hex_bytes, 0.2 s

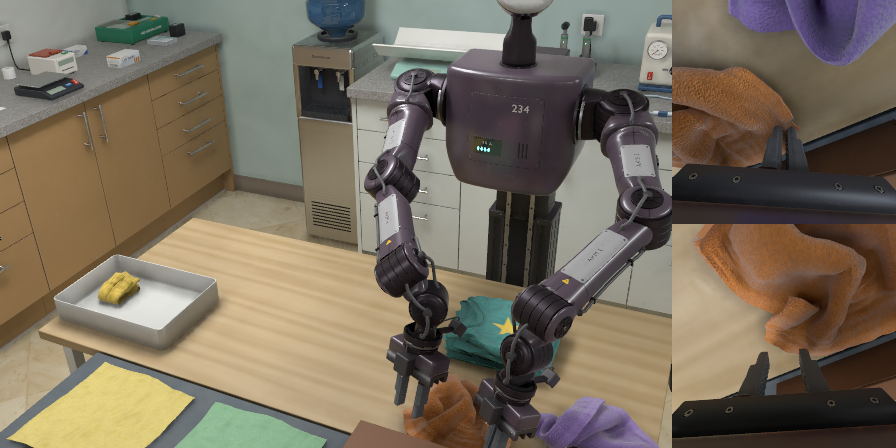R 85 938 1027, -19 97 -15, 63 0 -78, 36. L 220 968 929, -25 96 -12, 42 0 -91, 4. Base. Camera 985, -2 47 88, 100 5 0

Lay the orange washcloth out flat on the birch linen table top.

7C883383B857839972AC3800800800800800800F52800800800
